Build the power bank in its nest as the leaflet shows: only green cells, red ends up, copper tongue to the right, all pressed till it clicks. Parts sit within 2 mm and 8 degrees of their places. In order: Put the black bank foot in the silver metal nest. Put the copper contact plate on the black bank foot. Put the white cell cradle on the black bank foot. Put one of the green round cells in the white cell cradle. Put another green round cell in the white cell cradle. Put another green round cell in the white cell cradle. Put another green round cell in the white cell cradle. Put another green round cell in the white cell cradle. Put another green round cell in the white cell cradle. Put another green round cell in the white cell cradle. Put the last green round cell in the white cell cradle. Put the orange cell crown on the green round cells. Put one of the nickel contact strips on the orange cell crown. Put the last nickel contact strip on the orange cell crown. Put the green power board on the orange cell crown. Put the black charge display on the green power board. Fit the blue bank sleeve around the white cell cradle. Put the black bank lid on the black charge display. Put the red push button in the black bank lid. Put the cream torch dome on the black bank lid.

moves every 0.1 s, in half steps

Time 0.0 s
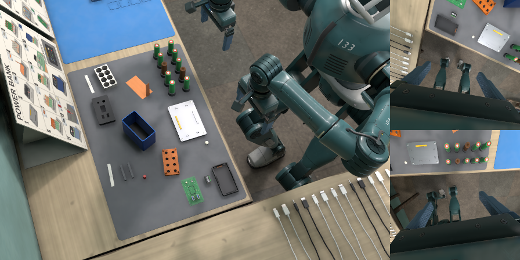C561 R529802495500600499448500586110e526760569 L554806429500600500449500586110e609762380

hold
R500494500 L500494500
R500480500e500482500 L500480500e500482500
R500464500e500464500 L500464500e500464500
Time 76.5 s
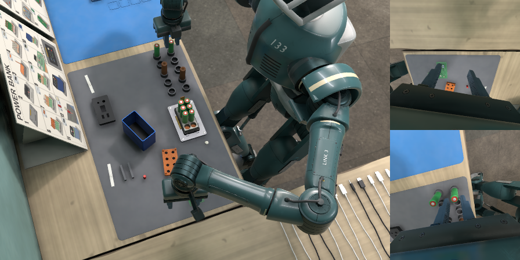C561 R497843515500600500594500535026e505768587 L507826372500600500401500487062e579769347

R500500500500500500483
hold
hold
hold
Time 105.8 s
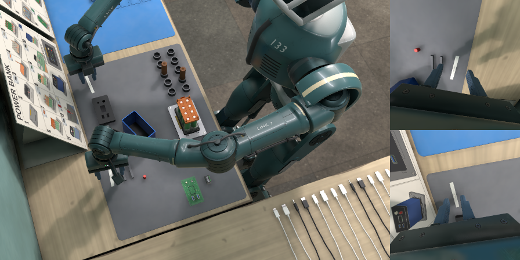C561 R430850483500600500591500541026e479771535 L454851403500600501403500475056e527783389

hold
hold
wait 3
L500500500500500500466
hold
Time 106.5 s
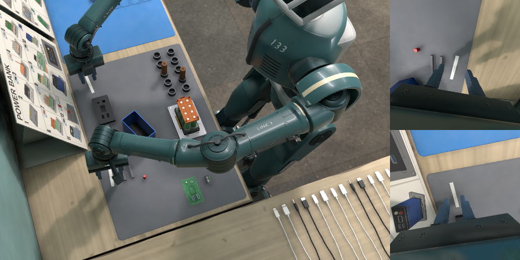C561 R430850483500600500591500541026e479771535 L454851403500600500403500475046e527783389

hold
hold
hold
hold
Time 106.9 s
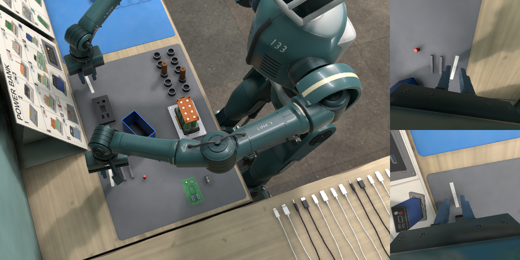C561 R430850483500600500591500541026e479771535 L454851403500600500403500475022e527783389

L499504502
L498514508
L497524512
L497528510
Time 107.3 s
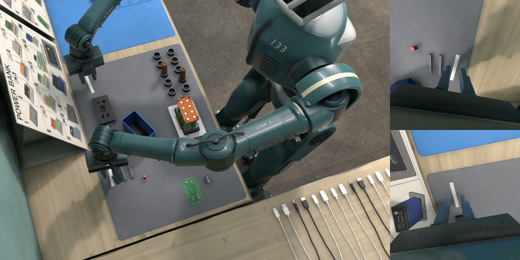C561 R430850483500600500591500541026e479771535 L454854405500600500403500475022e527785391

L499522506500502500500
hold
L500504500
hold
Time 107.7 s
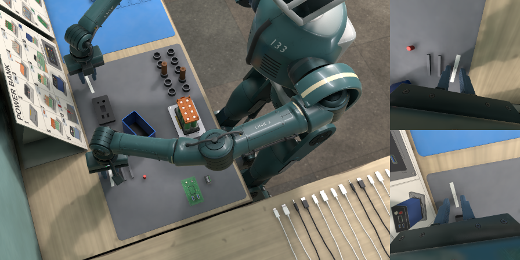C561 R430850483500600500591500541026e479771535 L454857405500600500403500476022e527786392

hold
L500500500500500500478
hold
hold
hold
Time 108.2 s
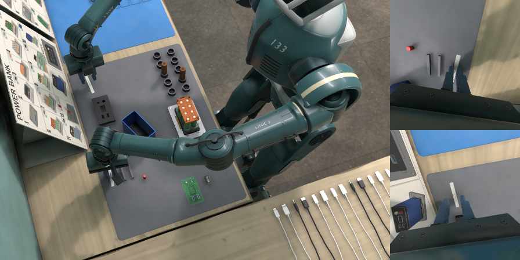C561 R430850483500600500591500541026e479771535 L454857405500600500403500476004e527786392

hold
hold
L500490500
L501470503
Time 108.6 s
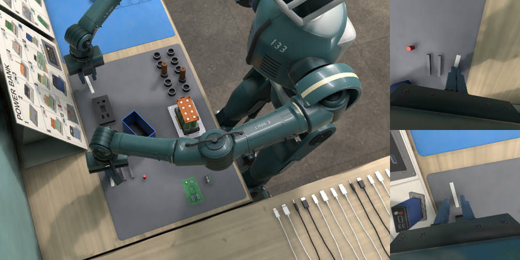C561 R430850483500600500591500541026e479771535 L454856405500600500403500476000e527786392

L510450511500498500500
L532430526
L551422542500496500500
L563424553
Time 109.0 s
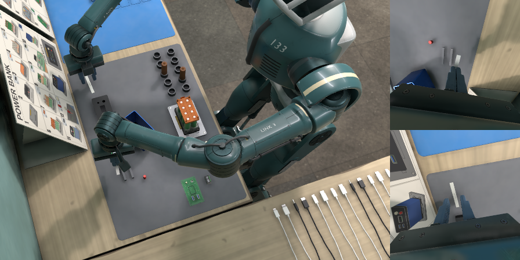C561 R430850483500600500591500541026e479771535 L460842411500600500403500474000e530778383

Re500502500 L572436563500496500500e524456460
L582458573501494498500e521468470
L591478577501494498500e518478477
L592484580501494498500
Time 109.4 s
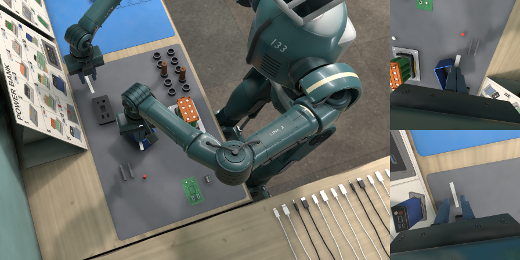C561 R430850483500600500591500541026e479772535 L478832426499600500404499471000e535770376

L594486581501494498500
L594488581501494498500
L589490578501494498500
L581496572503496499500
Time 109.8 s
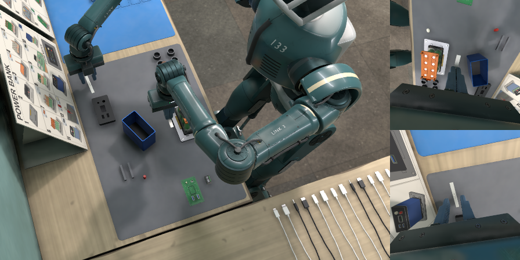C561 R430850483500600500591500541026e479772535 L499829443499600500406499467000e535768377

L565504558503496499500
L541516535
L517522515
L505514504
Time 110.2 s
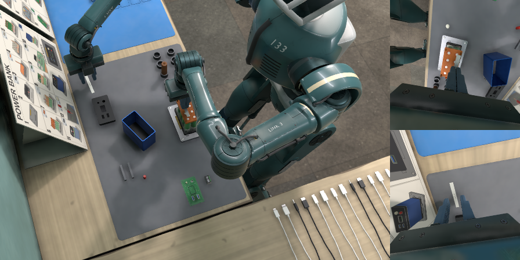C561 R430850483500600500591500541026e479772535 L508832451500600500406500465000e533769379

hold
hold
hold
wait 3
R500510500500500500496 L502510501
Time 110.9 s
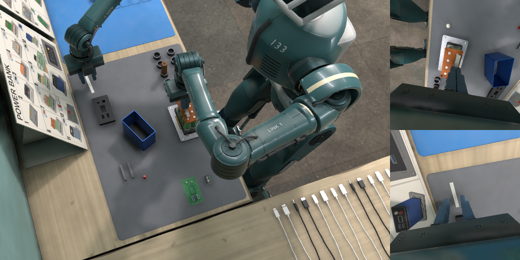C561 R430850483500600500591500541026e479772535 L508832451500600501406500465000e532769379

R498520499 L502520501
R498526499500498500500 L500520500
R498524499 L500516500
R500516500 L500514500
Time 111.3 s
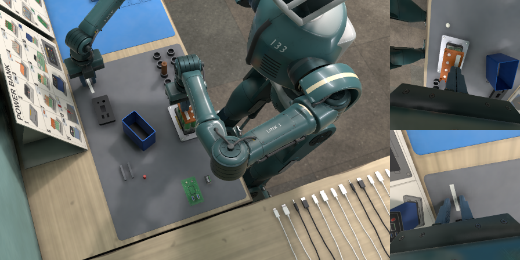C561 R430855483500600500591500542022e479775534 L509836451500600501406500465000e532771380

R500504500 L500512500
hold
hold
hold
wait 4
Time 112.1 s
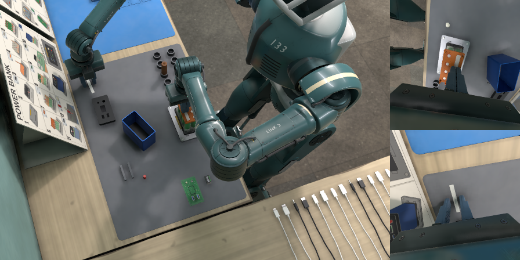C561 R430856483500600500591500542022e479775534 L509838451500600501406500465000e532772380

R500500500500500500478 L500502500498500499535
hold
L500500500
hold
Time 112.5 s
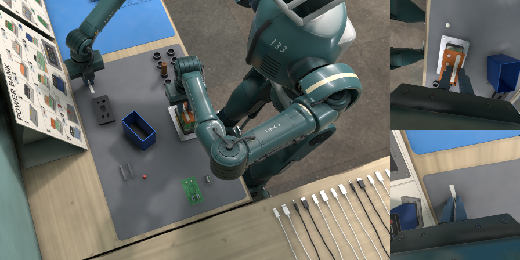C561 R430856483500600500591500542002e479775534 L509838451500600500406500465023e532772380

hold
hold
L500490500
L500472500
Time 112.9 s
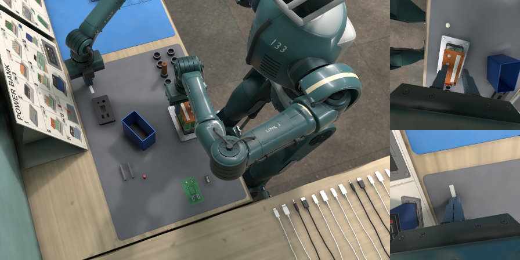C561 R430856483500600500591500542000e479775534 L509837451500600500406500465035e532772380

R503490499 L502462487
R505472498 L504466469e520476472
R523460489 L507476444e537482451
R552460479500502500500 L512490415e557494432
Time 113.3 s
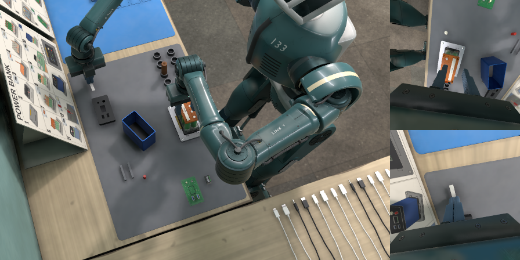C561 R433850482500600500591501542000e479771535 L509830444500600500406500465035e537767374

R578462471 L515504396500500500500e571504426
R598460463500502500500 L517516391e583506425
R607460458500504500500e506456505 L516530392
R609462457e506456496 L515540396
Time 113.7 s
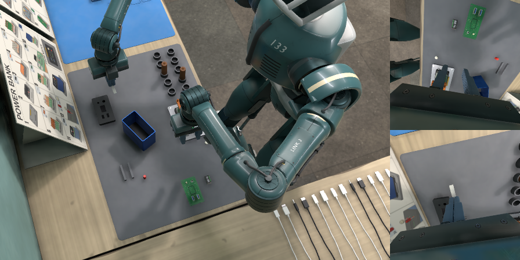C561 R453842474499600500592501540000e481762539 L512833421500600500406500465035e554769358

R608462456499502497500e506458487 L515546396
R609464459499504497500e507462481 L516548399
R609462459e507466472 L515546400
R609462457501502498500 L514542407
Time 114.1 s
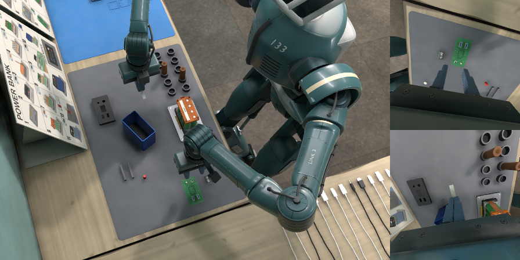C561 R477834465499600500593501538000e482753536 L515844398500600500406500465035e571773349

R609470457501502498500 L511536427
R611482458500502500500 L506526454
R609492459498502499500 L502516477
R598498463499504497500 L502506492
